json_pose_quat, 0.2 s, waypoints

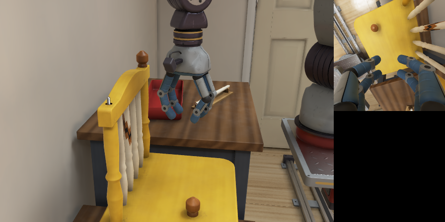R 681 209 915, 0 0 -100, 95 -32 0, 35, tips 18 -25 147, 18 25 147, -18 25 147, -18 -25 146. Base. Camera 619 913 1191, 14 -92 -36, -99 -15 0
{"arm": {"position": [0.681, 0.209, 0.915], "rotation": [0.003, -0.813, -0.582, 0.000], "gripper": 0.035, "thumb": [0.018, -0.025, 0.147], "index": [0.018, 0.025, 0.147], "middle": [-0.018, 0.025, 0.147], "ring": [-0.018, -0.025, 0.146]}, "base": [0.000, 0.000, 0.000]}

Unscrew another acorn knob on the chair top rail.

{"arm": {"position": [0.699, 0.178, 0.960], "rotation": [0.003, -0.858, -0.513, 0.000], "index": [0.018, 0.025, 0.146], "middle": [-0.018, 0.025, 0.146], "ring": [-0.018, -0.025, 0.147]}}
